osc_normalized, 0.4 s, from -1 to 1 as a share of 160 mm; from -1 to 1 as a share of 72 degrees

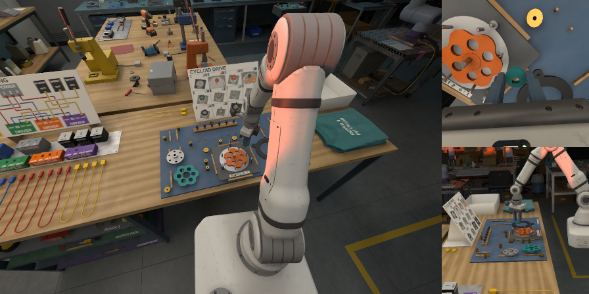R 507 -47 82, 0 0 -100, 82 -57 0, 33. Base. Head -6 52. Camera -1 142 708, 61 -7 -79, -11 -99 0

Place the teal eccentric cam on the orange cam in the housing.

[-0.284, 0.363, -0.007, 0.003, 0.000, 0.460, 1.00, 0.000, 0.000, 0.000, 0.000, 0.000]
